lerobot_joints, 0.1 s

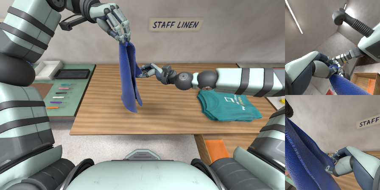R joints 130 45 50 128 -2 18 10, 470 16 1199, -3 94 -34, 100 3 0, 14, tips 13 27 104, 18 52 105, 3 53 105, -11 52 102. L joints 116 31 98 64 47 -93 -109, 421 59 1374, -39 -56 -73, 44 59 -68, 0, tips 12 -40 102, 19 -47 106, 3 -49 106, -11 -41 102. Torso joints 794. Base. Head 0 55. Camera 127 0 1517, 57 0 -82, 0 -100 0
{"right_j1.pos": 129.7, "right_j2.pos": 44.5, "right_j3.pos": 49.7, "right_j4.pos": 127.9, "right_j5.pos": -2.5, "right_j6.pos": 17.7, "right_j7.pos": 9.5, "right_grip.pos": 17, "right_thumb_x.pos": 12.9, "right_thumb_y.pos": 26.5, "right_thumb_z.pos": 104.5, "right_index_x.pos": 17.8, "right_index_y.pos": 52.0, "right_index_z.pos": 105.0, "right_middle_x.pos": 3.2, "right_middle_y.pos": 53.2, "right_middle_z.pos": 105.3, "right_ring_x.pos": -10.9, "right_ring_y.pos": 52.1, "right_ring_z.pos": 102.4, "left_j1.pos": 116.4, "left_j2.pos": 30.5, "left_j3.pos": 97.7, "left_j4.pos": 64.3, "left_j5.pos": 46.7, "left_j6.pos": -93.4, "left_j7.pos": -109.1, "left_grip.pos": 0, "left_thumb_x.pos": 11.6, "left_thumb_y.pos": -40.0, "left_thumb_z.pos": 101.9, "left_index_x.pos": 18.5, "left_index_y.pos": -46.6, "left_index_z.pos": 105.5, "left_middle_x.pos": 2.6, "left_middle_y.pos": -49.0, "left_middle_z.pos": 105.8, "left_ring_x.pos": -10.7, "left_ring_y.pos": -41.2, "left_ring_z.pos": 102.1, "t1.pos": 794.5, "forward.pos": 0.0, "left.pos": 0.0, "turn_left.pos": 0.0, "pan.pos": 0.0, "tilt.pos": 55.0}

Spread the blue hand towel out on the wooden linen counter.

{"right_j1.pos": 129.7, "right_j2.pos": 44.5, "right_j3.pos": 49.7, "right_j4.pos": 127.9, "right_j5.pos": -2.5, "right_j6.pos": 17.7, "right_j7.pos": 9.5, "right_grip.pos": 15, "right_thumb_x.pos": 12.4, "right_thumb_y.pos": 28.5, "right_thumb_z.pos": 103.8, "right_index_x.pos": 17.8, "right_index_y.pos": 52.0, "right_index_z.pos": 105.0, "right_middle_x.pos": 3.2, "right_middle_y.pos": 52.4, "right_middle_z.pos": 105.1, "right_ring_x.pos": -10.9, "right_ring_y.pos": 51.3, "right_ring_z.pos": 102.4, "left_j1.pos": 116.4, "left_j2.pos": 30.5, "left_j3.pos": 97.7, "left_j4.pos": 64.3, "left_j5.pos": 46.7, "left_j6.pos": -93.5, "left_j7.pos": -109.1, "left_grip.pos": 0, "left_thumb_x.pos": 15.9, "left_thumb_y.pos": -60.4, "left_thumb_z.pos": 90.7, "left_index_x.pos": 16.5, "left_index_y.pos": -30.0, "left_index_z.pos": 98.2, "left_middle_x.pos": 3.9, "left_middle_y.pos": -38.2, "left_middle_z.pos": 100.6, "left_ring_x.pos": -10.7, "left_ring_y.pos": -41.8, "left_ring_z.pos": 102.0, "t1.pos": 794.5, "forward.pos": 0.0, "left.pos": 0.0, "turn_left.pos": 0.0, "pan.pos": 0.0, "tilt.pos": 54.9}
